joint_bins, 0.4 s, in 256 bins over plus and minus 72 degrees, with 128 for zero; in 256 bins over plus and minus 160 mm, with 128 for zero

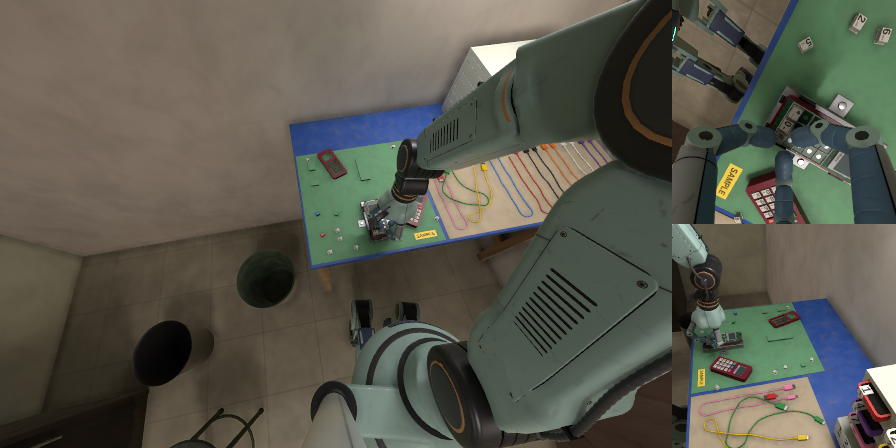R joints -10 12 130 6 36 -9, 289 83 33, -15 7 -99, 96 24 -13, 18, tips 0 -17 133, 15 8 133, -15 8 133. Torso joints 217. Base. Camera 35 213 619, 41 2 -91, 5 -100 0

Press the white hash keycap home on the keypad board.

120 123 134 109 114 152 33 128 128 128 128 128 128 128 128 128 128 128 128 128
